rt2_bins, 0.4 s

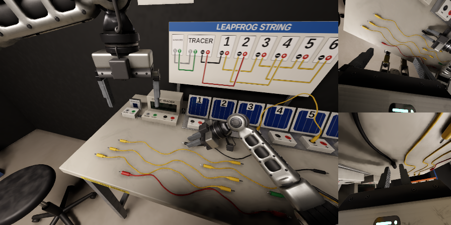R 465 -94 24, 18 68 -71, -97 25 1, 25. L 393 93 276, 0 0 -100, 0 -100 0, 110. Base. Head 0 37. Camera 127 0 440, 80 0 -60, 0 -100 0

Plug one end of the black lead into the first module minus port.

0 129 131 122 128 128 129 196 128 128 128 128 128 128 0 128 128 128 128 128
